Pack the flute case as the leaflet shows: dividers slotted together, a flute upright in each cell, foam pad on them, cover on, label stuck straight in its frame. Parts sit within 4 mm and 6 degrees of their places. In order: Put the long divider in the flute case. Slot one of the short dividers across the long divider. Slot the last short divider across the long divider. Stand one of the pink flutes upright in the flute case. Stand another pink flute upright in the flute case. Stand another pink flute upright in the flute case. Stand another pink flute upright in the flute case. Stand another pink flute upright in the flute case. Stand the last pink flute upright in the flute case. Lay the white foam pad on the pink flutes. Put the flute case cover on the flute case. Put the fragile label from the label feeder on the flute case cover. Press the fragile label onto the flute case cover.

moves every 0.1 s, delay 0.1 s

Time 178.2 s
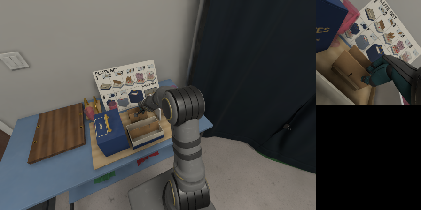C545 R475654386496600508459491591002t513531605i517545606m503545605e514558306

Rt500507497i500494497m500498498
Rt502523489i499485492m501494495
Rt505535478i498478486m501490493
Rt506538476i498476485m501489494
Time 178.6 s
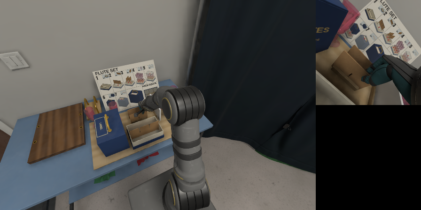C545 R475654386496600508459491591000t513532604i517542605m504543604e514558306

Rt506536477
R501498500i498474484m499488493
R501489500
R501477500500501500500
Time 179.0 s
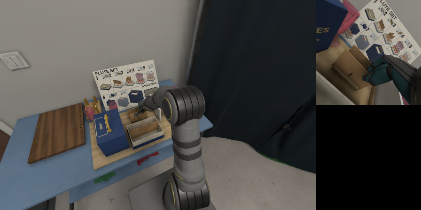C545 R475654386496600508459491591000t513534604i517543605m503543604e514558306

R502462498500504500500
R503453494500508500500
R506453487499517499500
R508460481499525500500
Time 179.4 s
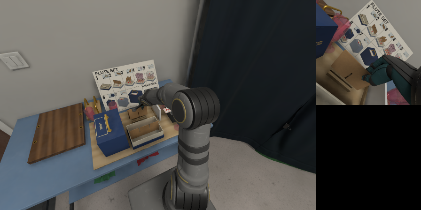C545 R475641385497600509465491593000t513534604i517543605m505543604e520555301

R510470476499532500500
R512479475500535500500
R513487474500537500500
R513493475501537500500
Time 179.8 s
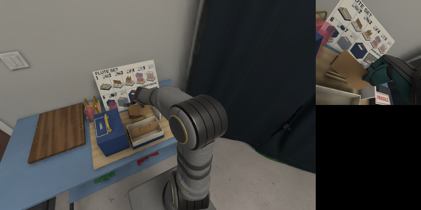C545 R479631377500600508500492600000t513534604i517543605m505543604e517550288

R512497474500537499500
R512499474500537499500
R512500474500537499500
R513501475500537500500
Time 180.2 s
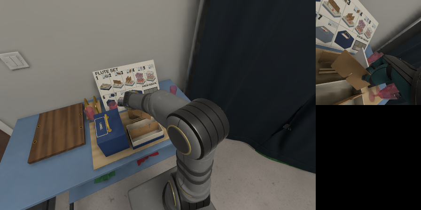C545 R483629368503600508543491590000t513534604i517543605m505543604e516550284

R513502475500537500500
R513502475499536500500
R511502477499533499500
R510501480499529499500
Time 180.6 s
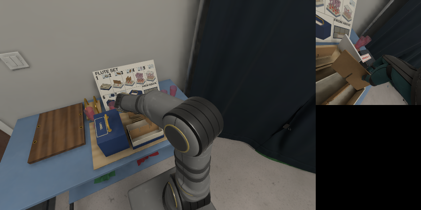C545 R488630359506600506577492564000t513534604i517543605m505543604e515550285

R507501485500522499500
R506501490500515500500
R503500495500508500500
hold
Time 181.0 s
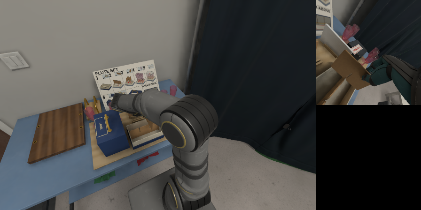C545 R490630353508600504590491542000t513534604i517543605m505543604e513551288

hold
hold
hold
Rt507534478i498475485m499487493
hold
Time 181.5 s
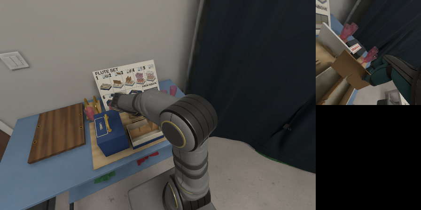C545 R490630353508600504591491541000t513534604i517543605m505543604e513551288

hold
hold
Rt505534478m501489493
hold
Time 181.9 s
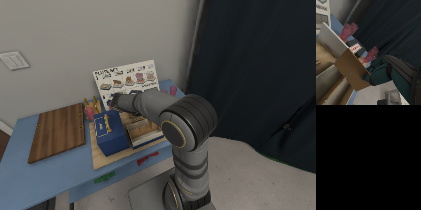C545 R490630353508600504591491541000t514534604i517543605m503542604e513551288

hold
hold
hold
R500501500500498499500
R500501500501495497500
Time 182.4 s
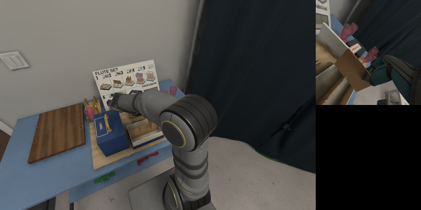C545 R490630353508600504591491541000t514534604i517543605m503542604e513551288

R499502500501493496500
R499502500502492495500
R499502500501492495500
R500501500501493496500
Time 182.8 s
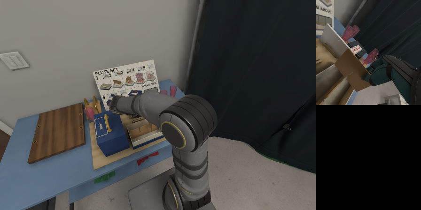C545 R490631353512599506587487547000t514534604i517543605m503542604e513551288

hold
R500501501501498499500
R500504501501499499500
R500509501
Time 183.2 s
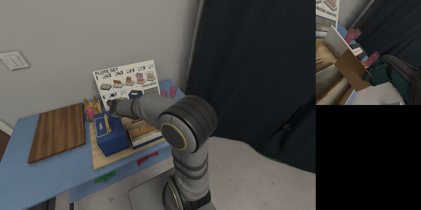C545 R490631353515599508584483552000t514534604i517543605m503542604e513551287

R501512500
R501515500
R501518500
R500521501
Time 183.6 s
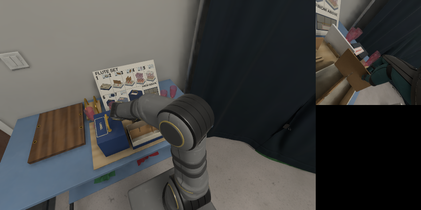C545 R490635353516598508583482553000t514534604i517543605m503542604e512551289

R501526501
R500530501e495508520
R501532500e494509522
R500532500
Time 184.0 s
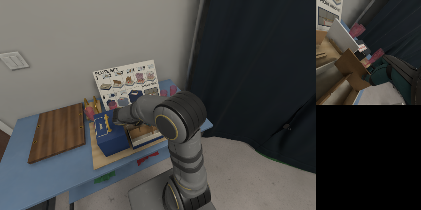C545 R490643353516598508583482553000t514534604i517543605m503542604e510553294

R500526500
R500519500
hold
R501504501
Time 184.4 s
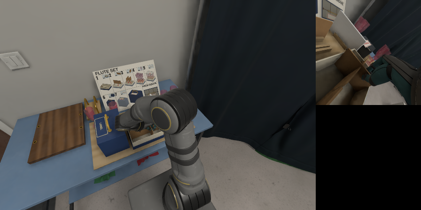C545 R490653353516598508583482553000t514534604i517543605m503542604e508556300

hold
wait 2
R500501500t503519491i499486494m501494497
Rt501500500i500499500m500499500
R500500500t500499500i500501500m500501500
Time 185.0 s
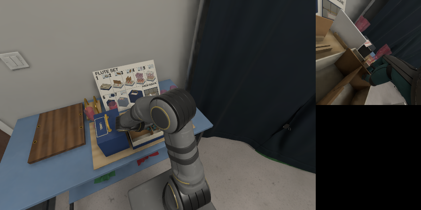C545 R490653353516598509583482553000t514534604i517544606m503542604e508556301

Rt500499500i500501500m500502500
Rt500499499i500502499m500502499
R501499501t500498499i500502499m500503499
R501490501t499491500i500511499m500509500
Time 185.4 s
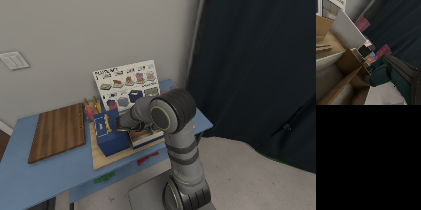C545 R490653353516598508583482553001t514532604i517546606m502544604e508556301

R500478501t499484501i500516499m500515501
R499468503500497500500i500515500m501515501
R498465506499494500500t499491501m501511501
R495471513499488500500
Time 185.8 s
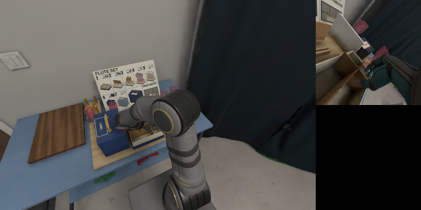C545 R490648353515598509583482553026t513519604i517559605m502557605e509554297

R492480520499482501500
R488491527498475501500
R486498533498470501500
R485504536498467501500
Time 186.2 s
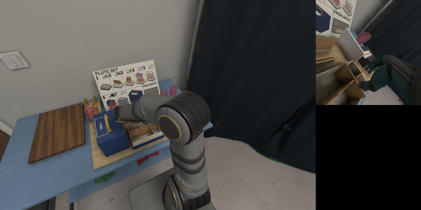C545 R487640359513599510571484568034t512516605i517563605m503563605e512552292

R484506537498465501500
R484506537498464501500
R484506538498464501500
R484506538498464502500
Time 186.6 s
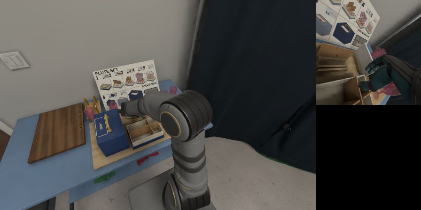C545 R482641371508599511539487591034t512516605i517563605m503563605e513553294

R484506538498465502500
R484506538498465502500
R484506537498465502500
R486505534499468502500e520517533
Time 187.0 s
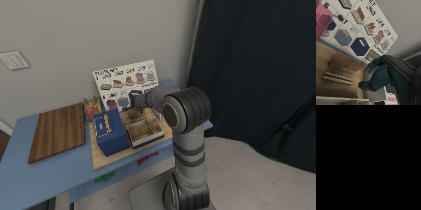C545 R476643384503599510498490600034t512516605i517563605m503563605e515555300

R488504530499473502500
R492503523500480502500
R494501516500486502500
R497500509500492501500
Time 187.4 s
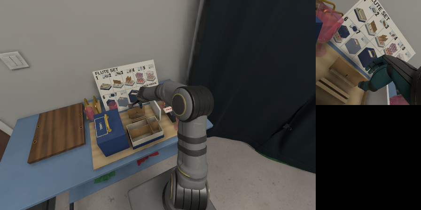C545 R471645394498600508465492593034t512516605i517563605m503563605e522561311

hold
hold
hold
hold
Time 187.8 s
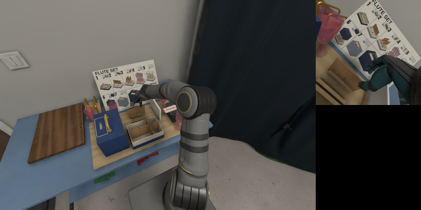C545 R470645397497600508459492591034t512516605i517563605m503563605e525563314

R500506500t500507500i500496500m500495500
R500513500
R500519500t500507500i500496500m500495500
R500521500t500506500i500496500m500495500
R500518500t500505500i500496500m500495500
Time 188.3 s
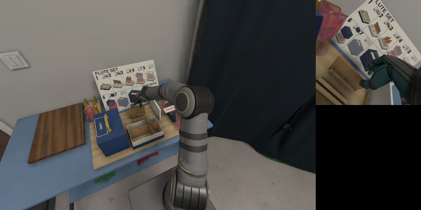C545 R470648397497600508459492591024t513522605i517559605m503558605e524564315

R500513500t500505500i500496500m500495500
R500507500t500505500i500496500m500495500
Rt500505500i501496500m500495500
Rt500505500i501496500m500495500
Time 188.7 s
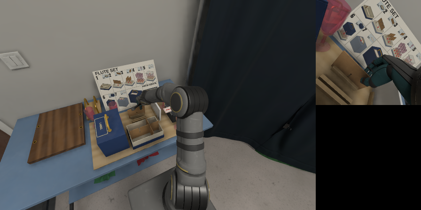C545 R470654396497600508459492591014t513527605i517555605m503553605e521565316

Rt500506500i500496500m500495500
Rt500506500i500496500m500495500
Rt500506499i500495500m500495500
Rt500500499i500495500m500495500
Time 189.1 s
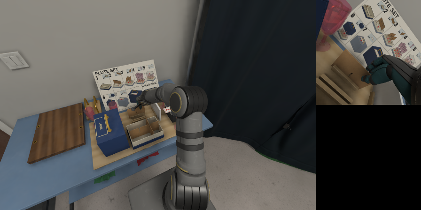C545 R470654396497600508459492591003t513532605i518550605m503547605e520565316

Rt500500499i500495500m500500499
Ri500495500
Rt501510497i500496498m500496498
Rt503525489i499487493m501490496
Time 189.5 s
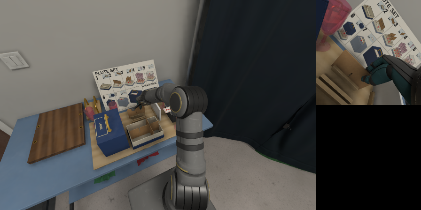C545 R470654396497600508459492591001t513531605i518545606m503546605e521565316

Rt505537478i498479487m501486493
Rt506538475i497477486m501485492
R500498500
R500488500t506537476m500485491
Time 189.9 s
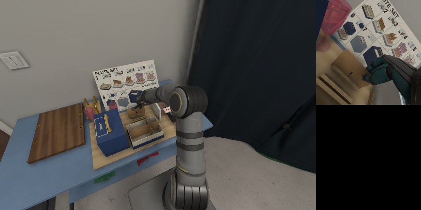C545 R470654396497600508459492591000t513535604i518544605m504544605e520565316

R500476500
R501460497500503501500
R502451493500507501500
R503451483500515500500
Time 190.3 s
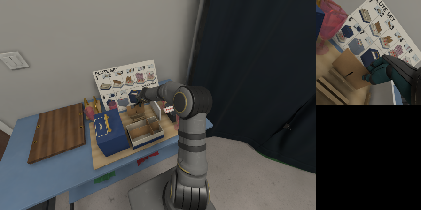C545 R470647396497600508460491591000t513535604i518544605m504544605e524563314

R503458475499522500500
R503470466499530500500
R505480463500534500500
R506489460500537500500
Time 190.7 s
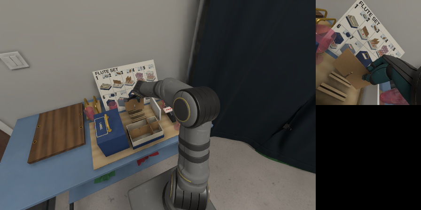C545 R471632389498600508481492598000t513535604i518544605m504544605e520555301

R506495460500538499500
R506499460500538499500t506536477m501484490
R506501460500538499500
R506501460500538500500e494500500
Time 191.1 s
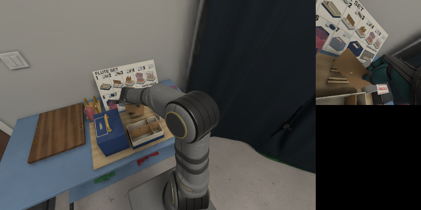C545 R473629375502600508525492596000t513535604i518544605m504544605e515552292

R506501459499538500500
R506502460499538500500
R505502460499537499500
R504501464499534499500
